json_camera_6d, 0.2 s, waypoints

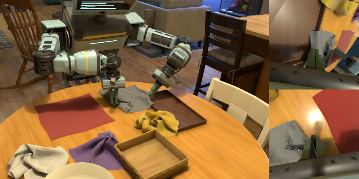R -105 59 1339, 0 95 33, -96 10 -28, 12. L 88 21 1398, -59 80 5, -63 -42 -66, 0. Base. Camera 717, 5 -88 -47
{"right": {"position": [-0.105, 0.059, 1.339], "rotation": [0.294, 0.310, -0.904, -0.956, 0.099, -0.277], "gripper": 0.012}, "left": {"position": [0.088, 0.021, 1.398], "rotation": [0.506, 0.421, -0.753, -0.626, -0.422, -0.656], "gripper": 0.000}, "base": [0.000, 0.000, 0.000]}

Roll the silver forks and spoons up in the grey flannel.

{"right": {"position": [-0.095, 0.052, 1.340], "rotation": [0.363, 0.248, -0.898, -0.931, 0.131, -0.340], "gripper": 0.009}, "left": {"position": [0.088, 0.021, 1.398], "rotation": [0.506, 0.421, -0.753, -0.626, -0.422, -0.656], "gripper": 0.000}, "base": [0.000, 0.000, 0.000]}
